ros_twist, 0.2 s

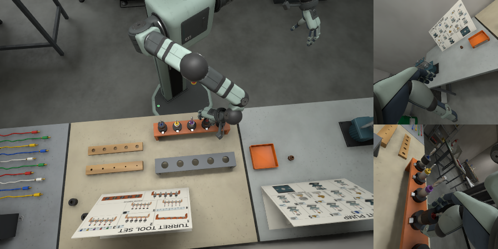R 435 -158 147, -1 0 -100, -95 -30 1, 46, tips 12 10 105, 20 68 105, 5 68 106, -9 34 55. L 430 346 354, 0 0 -100, -100 0 0, 81, tips 13 10 103, 18 -89 104, 3 -89 105, -11 -90 102. Base. Camera 664 -446 1087, -27 20 -94, 60 80 0

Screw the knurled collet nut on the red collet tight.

right_twist: {linear: {x: 0.015, y: 0.011, z: 0.002}, angular: {x: 0.00, y: -0.03, z: 0.04}}
right_gripper: {position: 0.037}
right_thumb: {thumb_x: 0.004, thumb_y: 0.044, thumb_z: -0.005}
right_index: {index_x: -0.001, index_y: -0.019, index_z: -0.003}
right_middle: {middle_x: 0.000, middle_y: -0.022, middle_z: -0.002}
right_ring: {ring_x: 0.000, ring_y: 0.000, ring_z: 0.000}
left_twist: {linear: {x: 0.000, y: 0.000, z: 0.000}, angular: {x: 0.00, y: 0.00, z: 0.00}}
left_gripper: {position: 0.081}
left_thumb: {thumb_x: 0.000, thumb_y: 0.000, thumb_z: 0.000}
left_index: {index_x: 0.000, index_y: 0.000, index_z: 0.000}
left_middle: {middle_x: 0.000, middle_y: 0.000, middle_z: 0.000}
left_ring: {ring_x: 0.000, ring_y: 0.000, ring_z: 0.000}
cmd_vel: {linear: {x: 0.000, y: 0.000}, angular: {z: 0.00}}
